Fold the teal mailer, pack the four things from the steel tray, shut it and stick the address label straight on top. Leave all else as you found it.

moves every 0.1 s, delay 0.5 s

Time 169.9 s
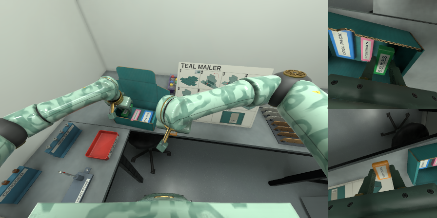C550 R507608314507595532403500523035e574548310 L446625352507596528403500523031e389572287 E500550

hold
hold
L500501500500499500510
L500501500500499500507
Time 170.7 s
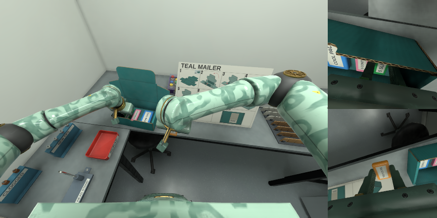C550 R507608315507595532403500523035e574548310 L446632352507596529403500523042e390574287 E500550

L500455500500502501500
L500458500499507501500
R493500506 L499467501498512502500
R480500518 L498474502497515502500
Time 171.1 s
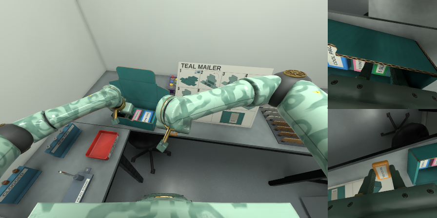C550 R507608314507595532403500523035e574548310 L446630352507596528403500523038e390573287 E500550

R470499527 L498478502497516503500
R466499531 L497479502498517503500
R466499532 L497478502498517502503
R466500532 L497478503498517502500
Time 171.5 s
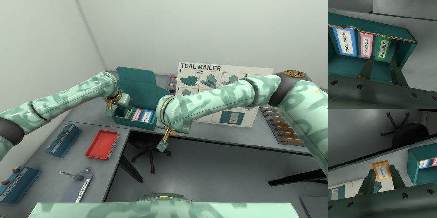C550 R505608316508595532403500523035e573548310 L446613352508596526406498535038e388566289 E500550

R465500532e465510498 L497479503498517501500
R465500531e463508497 L496480503498517501500
R466499530e462506495 L496479503498517501500
R468499529e462503494 L496479504498517501500
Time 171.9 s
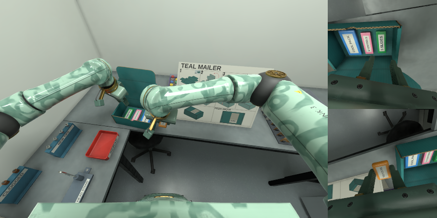C550 R494608328508595531403501523035e561550311 L445605353510597522416497554039e388561291 E500550

R476499522e470503494 L496479504499517501500
R488499511 L495480505499517501500
L496483504499513500500
R500499499500500500500 L499492501499506500500
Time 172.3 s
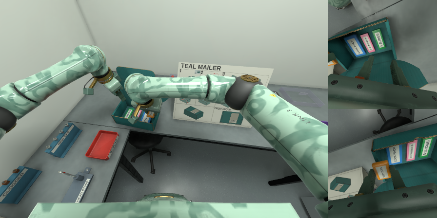C550 R478608342508595531403501523035e546553310 L443595355514598515434498575041e388556293 E500550

R500500499 L500498500
hold
hold
R501517500 L497493503500507500503
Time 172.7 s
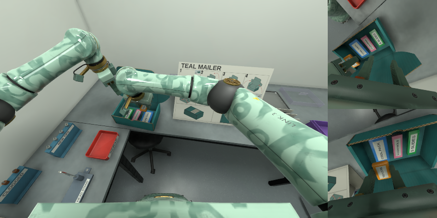C550 R473607347507594532403500523035e538553309 L441588357516598510451499587041e390552295 E500550

R501533500 L493487507500514500500
R500538500 L489486510499517500500
R499532500 L488488512499517500500
R500527499 L487491513500517499500
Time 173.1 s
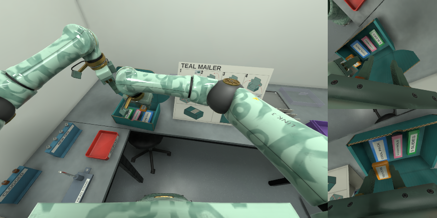C550 R473608347508594532403500523035e538553308 L441588357516598510452499588041e390552296 E500550

R501521499 L486494514500517499500
R500515499 L486497514500517499500
R500509500 L486498514500517499500
R500504500 L486500514500517499500
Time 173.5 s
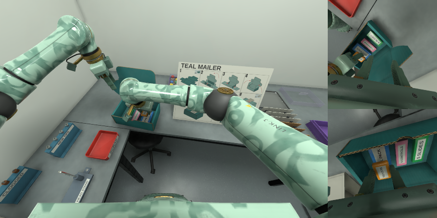C550 R473621347508595532403501523035e536561306 L437583361518598506472500596044e393549298 E500550

L486501515500517498500
L486504515500516498500
L487506514500514499500
L491505508501509499500
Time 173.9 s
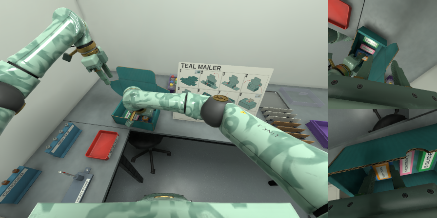C550 R473628347508594532403500523035e535565305 L432581367521598500497500600044e397548301 E500550

L496502503501503500500
hold
hold
R501502499500501500510
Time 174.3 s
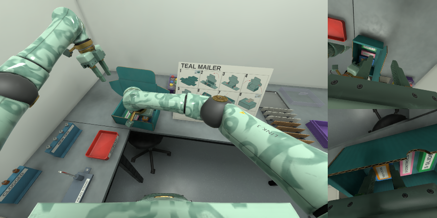C550 R473628347508594532403500523035e535565305 L426582373524597495520500598044e406545306 E500550

R501502499500501500507
hold
R500502500
R500499500
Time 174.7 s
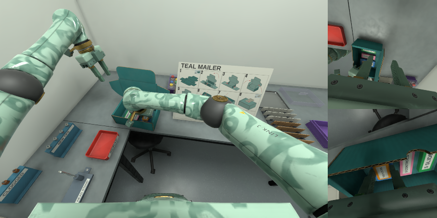C550 R473628347508594532403500523035e535565305 L425583374524597495523500597044e407545306 E500550

R501480500
R502460500500499501500
R504458499499494501500
R507470499498489501500 L501499499
R508479500498485502500
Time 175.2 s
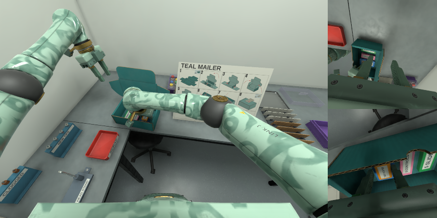C550 R473628347508594532403500523043e535565305 L425583374524597495523500597044e407545306 E500550

R508482500498484502500
R510485500499484502500
R511486499499484502500
R513488499499484503500
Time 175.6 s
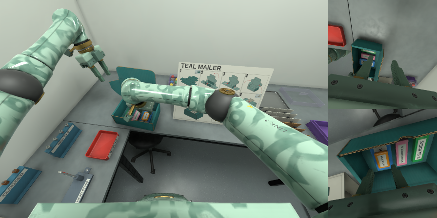C550 R474614347504595531401499516042e541559308 L425583374524597495523500597044e407545306 E500550

R514488500499484503500
R515490500500484502500
R514490499501484502500
R514490499501485503500
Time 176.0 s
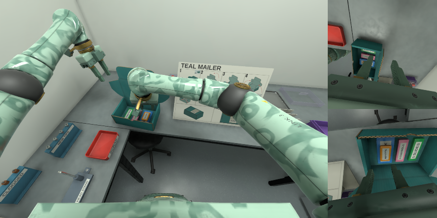C550 R478608347496595530400497495042e551557310 L425583374524597495523500597044e407545306 E500550

R515490500501485503500
R515490500502484503500
R515490499502484503500
R515490499502485503500
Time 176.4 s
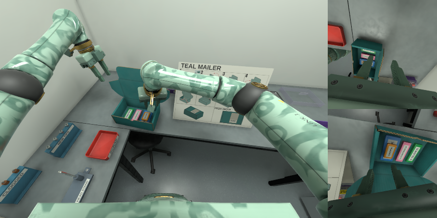C550 R484603347484595526405493469042e561558310 L425583374524597495523500597044e407545306 E500550

R514490499503485503500
R514490500503485503500
R515490500504484504500
R515490499504485504500
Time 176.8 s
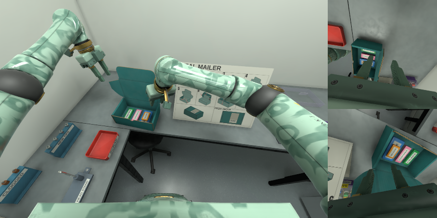C550 R489600347475594524414490451042e571559308 L425583374524597495523500597044e407545306 E500550

R515490499504485504500
R514489501505485504500
R515490502505485504500
R515491504506485504500
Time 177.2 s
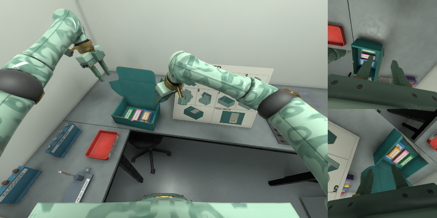C550 R495595347466592521427489432042e580560306 L425583374524597495523500597044e407545306 E500550

R514492506506486504500
R512494509506486504500
R509496512506486504500
R507501515507487504500
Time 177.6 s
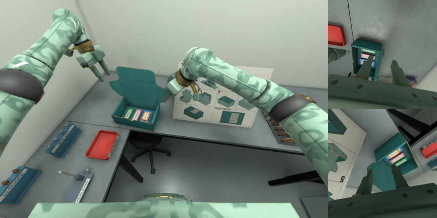C550 R502591347456588519445490417042e588562302 L425583374524597495523500597044e407545306 E500550

R506506514507488504500
R503505509
hold
R500499500501500500500
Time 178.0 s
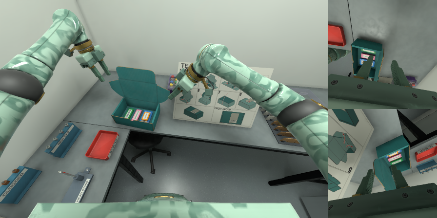C550 R507588350447584516464495407042e591564300 L425583374524597495523500597044e407545306 E500550

hold
hold
hold
hold
